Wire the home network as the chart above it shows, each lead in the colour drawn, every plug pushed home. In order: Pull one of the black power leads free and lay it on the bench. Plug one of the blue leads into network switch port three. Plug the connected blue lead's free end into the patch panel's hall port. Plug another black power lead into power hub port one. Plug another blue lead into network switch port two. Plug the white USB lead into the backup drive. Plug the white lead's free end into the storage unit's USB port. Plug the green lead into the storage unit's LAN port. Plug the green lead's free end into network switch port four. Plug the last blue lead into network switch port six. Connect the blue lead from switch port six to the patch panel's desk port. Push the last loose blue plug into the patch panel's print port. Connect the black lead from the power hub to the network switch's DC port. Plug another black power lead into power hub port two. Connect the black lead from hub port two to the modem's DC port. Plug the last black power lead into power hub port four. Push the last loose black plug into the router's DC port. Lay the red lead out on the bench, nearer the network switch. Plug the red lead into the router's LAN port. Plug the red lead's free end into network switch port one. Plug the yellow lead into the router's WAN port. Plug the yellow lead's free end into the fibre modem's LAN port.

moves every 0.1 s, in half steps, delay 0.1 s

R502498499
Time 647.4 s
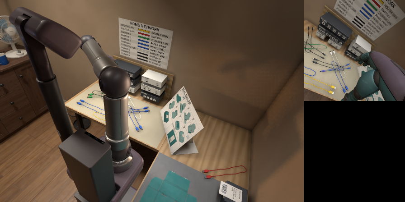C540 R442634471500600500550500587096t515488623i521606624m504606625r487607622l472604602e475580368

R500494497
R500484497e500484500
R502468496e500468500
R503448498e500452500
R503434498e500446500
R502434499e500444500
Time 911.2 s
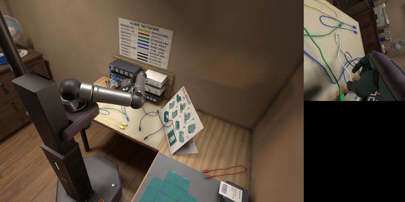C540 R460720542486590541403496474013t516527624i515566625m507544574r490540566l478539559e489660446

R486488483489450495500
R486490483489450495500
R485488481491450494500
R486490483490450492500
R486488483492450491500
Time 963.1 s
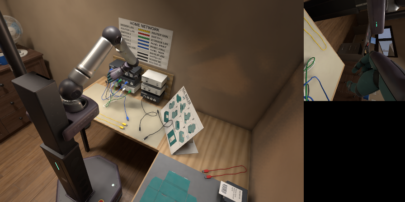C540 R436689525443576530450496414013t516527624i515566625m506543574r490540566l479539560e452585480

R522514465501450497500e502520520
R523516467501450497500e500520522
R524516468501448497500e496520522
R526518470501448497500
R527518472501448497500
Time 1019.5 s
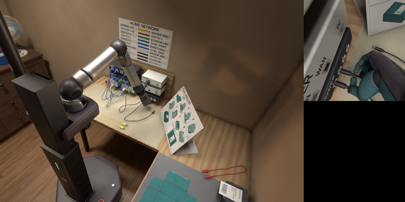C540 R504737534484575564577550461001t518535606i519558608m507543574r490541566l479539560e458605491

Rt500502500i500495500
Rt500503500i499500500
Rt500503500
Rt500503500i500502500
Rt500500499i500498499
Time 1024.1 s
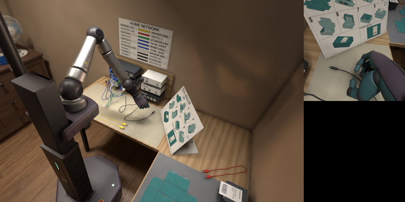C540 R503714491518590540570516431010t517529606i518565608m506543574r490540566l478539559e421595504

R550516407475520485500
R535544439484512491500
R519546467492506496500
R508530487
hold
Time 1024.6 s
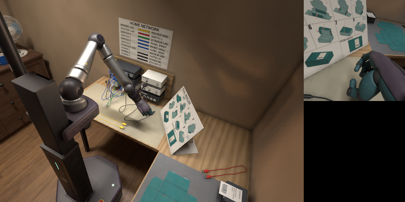C540 R511719476529593524562501422010t517529606i518565608m506543574r490540566l478539559e423608510

hold
hold
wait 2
R505510521498496501500
R509522545498490501500
R516538576497480502500
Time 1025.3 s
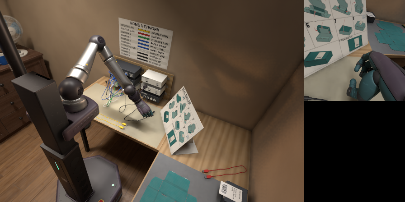C540 R511720477529593523563500422010t517529606i518565608m506543574r490540566l478539559e423609510

R521550597498472504500
R524560608498466504500
R524570605496466505500
R519578580497470502500
R513582550497478502500
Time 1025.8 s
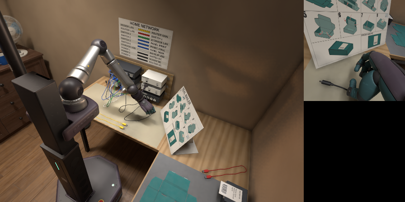C540 R516732497521594526577500436010t517529606i518565608m506543574r490540566l478539559e425619513

R506562523
R503534508500494500500
hold
R499500498
hold
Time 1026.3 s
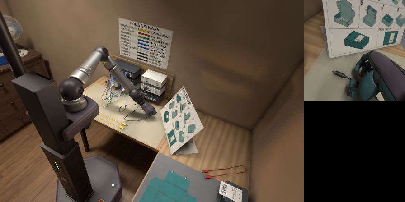C540 R517741501519594527582500442010t517529606i518565608m506543574r490540566l478539559e425628515

hold
hold
R512506514503500498500
R523514530505498497500
R531528537507498495500
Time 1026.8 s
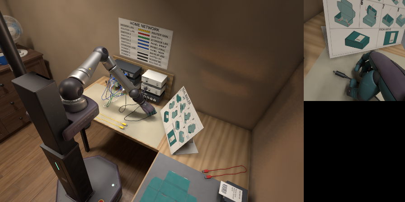C540 R518742503520594528582500443010t517529606i518565608m506543574r490540566l478539559e425629515

R527536535507498495500
R518540522
R508536512
R502524503
hold
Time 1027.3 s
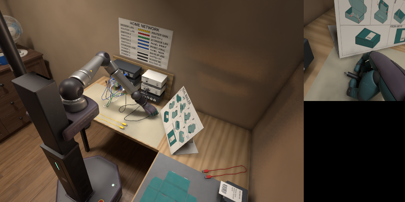C540 R522749508521593531582500443010t517529606i518565608m506543574r490540566l478539559e427638515

hold
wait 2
Rt500504500i500495500
hold
Rt500504500i500495500
Ri501494500
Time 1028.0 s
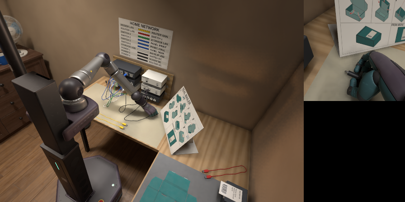C540 R522750508521593531582500443005t517532606i518561608m506543574r490540566l478539559e427638515

Rt500502500
Rt500498500i501494499
Rt500500499i500498498
Rt500503498i500497497m500501498r500500498l501501499
Rt501507497i501496497m500500497r500500497l501500497
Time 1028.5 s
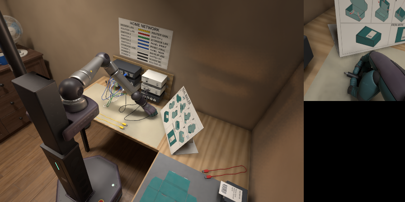C540 R522750508521593531582500443002t517532606i519556608m506543574r490540566l478539559e427638515

Rm500500497l501500497
Rt501506498i501494498m500500497r500500497l501500497
Rm500500497r500500497
Rm500500497r500500497l500500498
Rt501506497i501494497m500500497r500500497l500500498
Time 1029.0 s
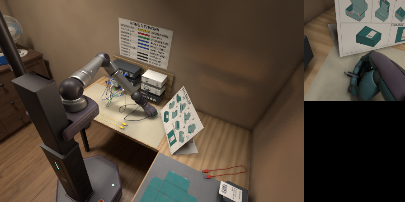C540 R522750508521593531582500443000t518534606i519556608m506543569r491540561l479539555e427638515

hold
Rm500500497r500501497l500501498
R501496497t501508496i502492496
R501474497t501513493i502488493m500501498r499501499l500501499
R501446497t502517491i503484490r499502499l500501499
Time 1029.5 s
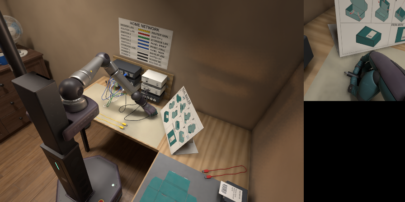C540 R522749508521593531582500443000t518535606i521555608m506544565r490541557l479540552e427638515

R497412499500496500500t502517490m500501498
R496390501500494500500t502518490i502483489l500501499
R492374503500492500500r500501499
R490370507500490500500
R486368507500490500500
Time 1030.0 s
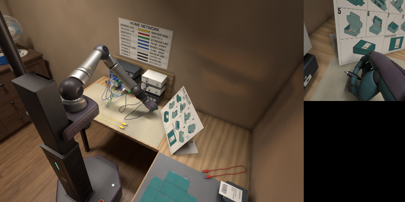C540 R521730509520593531584500446000t518535606i519555609m506545563r490543556l478542551e426617512

R485368510500490500500
R485368513500490500500
R486372519500490500500e501368424
R497392538501490502500e515388424
R508416558500492500500e529418433
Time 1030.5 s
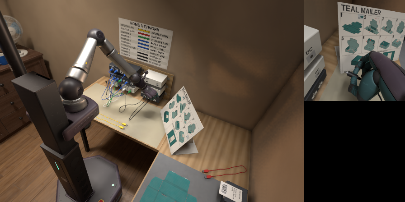C540 R518704512518593533588500452000t518535606i519555609m506545563r490543556l478542551e424590500

R519454570500494500500
R521482568500496500500
R516500547
hold
R502500506
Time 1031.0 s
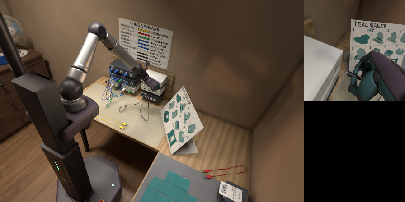C540 R521697524517593533589500455000t518535606i519555609m506545563r490543556l478542551e430586495

R500498500
hold
hold
hold
hold
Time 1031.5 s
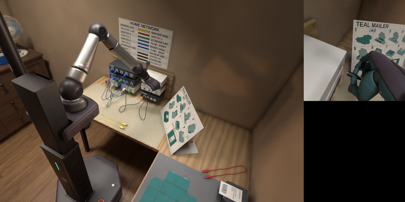C540 R521697525517593533589500455000t518535606i519555609m506545563r490543556l478542551e430586495

hold
hold
hold
hold
hold
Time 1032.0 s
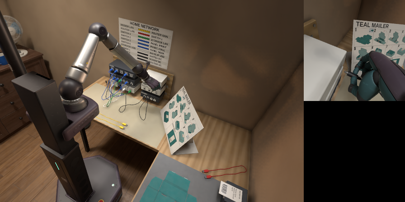C540 R521697525517593533589500455000t518535606i519555609m506545563r490543556l478542551e430586495

R503498501497500502500
R506498505491498504500
R508498509487498506500
R508498509487498506500
R507496510
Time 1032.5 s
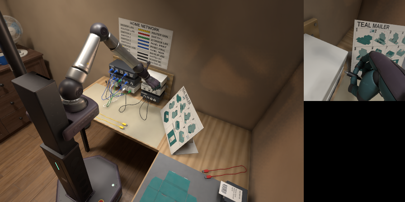C540 R522697526514595529590500456000t518535606i519555609m506545563r490543556l478542551e434585493

R506496508
R504498509498500501500
R505500507
R503500505
hold
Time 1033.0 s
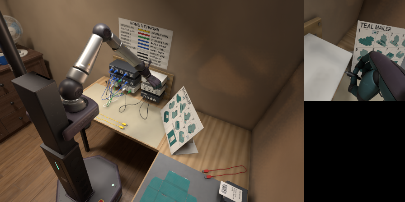C540 R523697527513596526590500456000t517535606i519555609m506545563r490543556l478542551e436586492

hold
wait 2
R502498506500502500500t503520487i504481486
R502498510500506500500
R504498512500508500500
R504498517500510500500i504480485
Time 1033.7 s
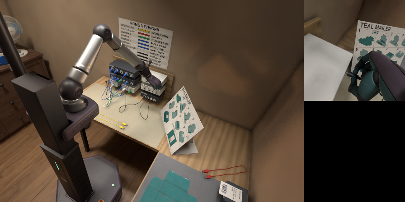C540 R523697528513596526589500454000t517535606i519555609m506545563r490543556l478542551e436587493

R506498515502510499500
R505498518502510499500
R508498519502508499500t505520487
R508496521
R507498517
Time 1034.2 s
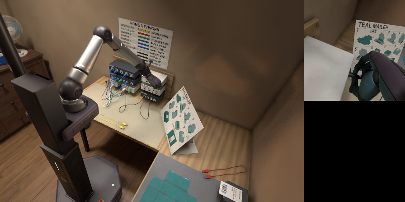C540 R524697530515596525586500448000t516535606i519555609m506545563r490543556l478542551e437589494

hold
hold
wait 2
R503498505t503511494i502489493
R501498497501500502500t501500500i500499500
R499498496t500498500i499502500
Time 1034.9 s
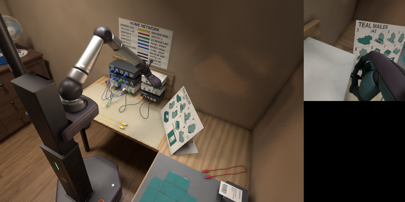C540 R524697530515596525585500448000t515535606i519555609m506545563r490543556l478542551e437589494

Rt500495501i499504500
R498500497500500500500t501493501i499508499m500499503r500499502l500499501
Rt502495500i499508499m500499507r500498504l501497503
Rt502501499i499504499m500498507r500499503l501498505
R498494494i500499500m500500506r500499506
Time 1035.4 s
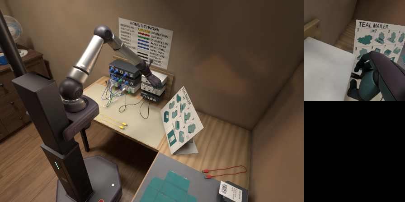C540 R524697530515596525585500448010t516529606i518565608m506543569r490541559l479539554e436588494

R492478481t501502500i500498500m500500505l500500502
R477458467m500500502r500499505l500500502
R445442456498498501500m500500502r500500502
R412440454497496502500r500500502l500500502e436426454
R384448463495492503500e425428452
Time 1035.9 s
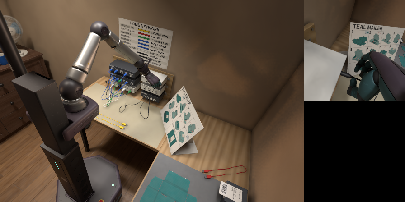C540 R517689524515596525586500448007t517531606i518563608m506543573r490540565l478539557e430580489

R370460471491488504500l500500502e424434453
R363470485489486505500
R358476496487484506500l501500501
R360482512487484506500
R363486527487484506500
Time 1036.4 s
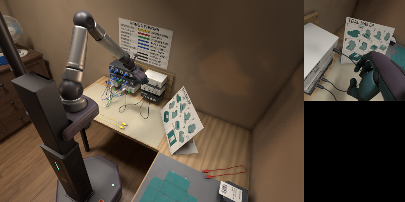C540 R490683521510598519590500457007t517531606i518563608m506543574r490540566l479539559e414568480

R366492542487484506500
R370494554487484506500
R372498562486484507500
R375498565487484506500e471506508
R375500565487484506500
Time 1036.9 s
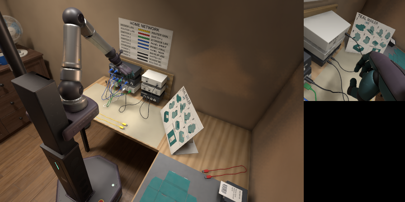C540 R463682532504599511594500467007t517531606i518563608m506543574r490540566l479539559e405567479

R375498565486482505500
R375498565486482505500
R375498565486482505500
R375500565488484504500
R376502564488484504500
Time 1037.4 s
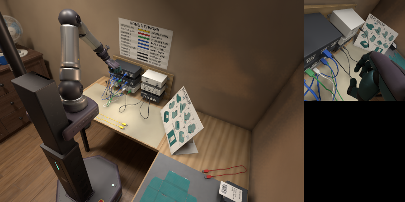C540 R437682545501600501598500479007t517531606i518563608m506543574r490540566l479539559e398570483

R380520562487484502500
R389542558487484502500e468554556
R414576545485484503500
R443606530487484502500
R473628514487484502500
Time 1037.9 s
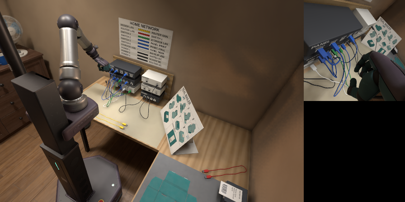C540 R416692556500600491599499490007t517531606i518563608m506543574r490540566l479539559e392581495

R488638504490484502500
R499640498490484502500
R501640497491486501500
R503640498
R502638499497494499500e494604548
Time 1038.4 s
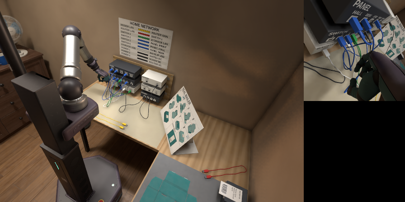C540 R415720557500599483600500500007t517531606i518563608m506543574r490540566l479539559e389600507

R501626497
R500610500
R503578518
R502552538
R500540546
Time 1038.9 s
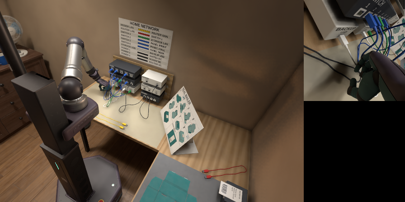C540 R415741559501598483600499501007t517531606i518563608m506543574r490540566l479539559e388618513

R500540542
R499542527
R500536514
R501526502
hold
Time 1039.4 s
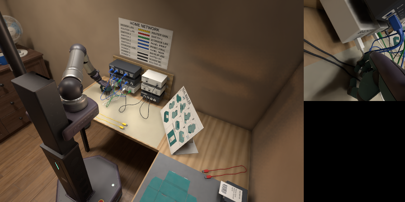C540 R415749565501599483600499501007t517531606i518563608m506543574r490540566l479539559e389628516

hold
hold
hold
hold
hold
